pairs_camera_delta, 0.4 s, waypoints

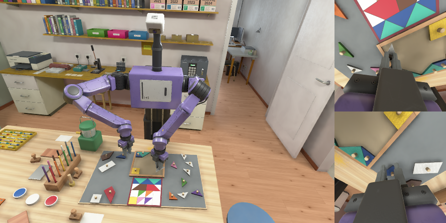R -261 272 1161, -4 86 51, -61 38 -69, 23. L -49 333 1073, -4 86 50, -79 -34 51, 10. Base. Camera 907, 4 -86 -51

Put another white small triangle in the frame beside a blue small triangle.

R: position x=-85 y=+28 z=-37 rotation rx=-0.9 ry=+21.2 rz=+12.7 | L: position x=-106 y=-39 z=+66 rotation rx=+0.5 ry=-4.0 rz=-2.2 grip=-2 | base forward=+0 left=+0 turn_left=+0.1
